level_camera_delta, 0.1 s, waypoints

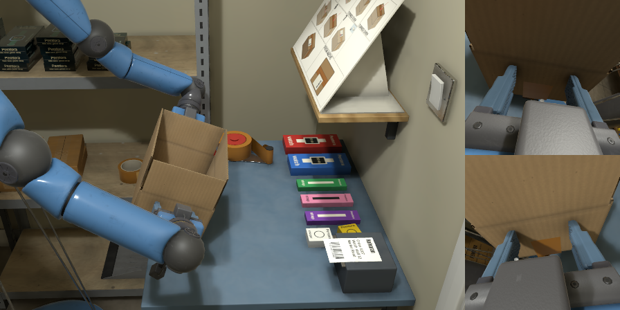R -127 689 862, -19 35 91, 93 37 5, 71. L -136 692 1141, -10 37 -93, -93 -37 -5, 71. Base. Camera 834, 0 53 85, 100 -1 0

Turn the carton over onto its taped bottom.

R539534506475495467499 L537533500527507470499 B500500500
